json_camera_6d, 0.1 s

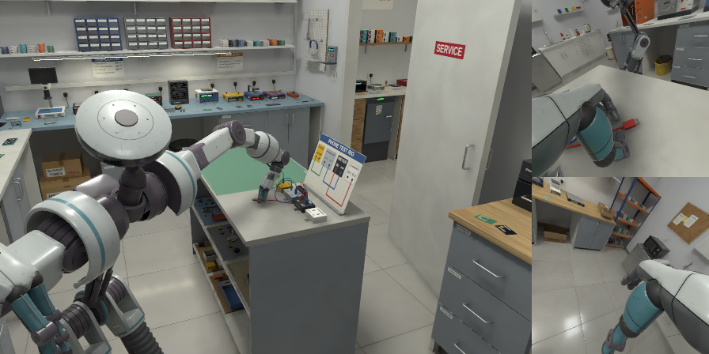R -344 222 575, 0 93 38, 92 15 -36, 119, tips 21 -14 152, 30 130 154, 6 130 155. L -29 125 2145, -29 87 41, 16 -38 91, 12, tips 24 -35 133, 26 -81 135, 8 -55 93. Base. Camera 1825, 0 -93 -38
{"right": {"position": [-0.344, 0.222, 0.575], "rotation": [0.393, -0.349, 0.851, 0.920, 0.148, -0.364], "gripper": 0.119, "thumb": [0.021, -0.014, 0.152], "index": [0.030, 0.130, 0.154], "middle": [0.006, 0.130, 0.155]}, "left": {"position": [-0.029, 0.125, 2.145], "rotation": [-0.944, -0.330, 0.030, 0.161, -0.376, 0.912], "gripper": 0.012, "thumb": [0.024, -0.035, 0.133], "index": [0.026, -0.081, 0.135], "middle": [0.008, -0.055, 0.093]}, "base": [0.000, 0.000, 0.000]}

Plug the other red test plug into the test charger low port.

{"right": {"position": [-0.343, 0.222, 0.575], "rotation": [0.393, -0.349, 0.851, 0.920, 0.148, -0.364], "gripper": 0.119, "thumb": [0.021, -0.014, 0.152], "index": [0.030, 0.130, 0.154], "middle": [0.006, 0.130, 0.155]}, "left": {"position": [-0.029, 0.130, 2.147], "rotation": [-0.944, -0.330, 0.030, 0.161, -0.377, 0.912], "gripper": 0.012, "thumb": [0.024, -0.035, 0.133], "index": [0.026, -0.080, 0.135], "middle": [0.008, -0.055, 0.093]}, "base": [0.000, 0.000, 0.000]}
